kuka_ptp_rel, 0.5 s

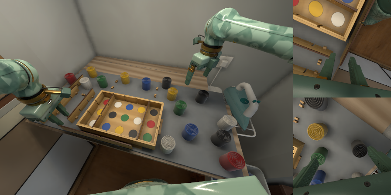R joints 102 49 -92 94 132 -113 57, 505 -275 168, -1 1 -100, 43 -90 -1, 110. L joints 93 70 -90 125 122 -107 -10, 376 304 113, 0 0 -100, -99 16 0, 31. Torso joints 369. Base. Camera 132 -7 491, 64 -6 -76, -9 -100 0

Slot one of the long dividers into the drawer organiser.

L: PTP_REL {A1 -1.21, A2 3.21, A3 1.25, A4 0.74, A5 0.41, A6 -0.69, A7 -11.58}
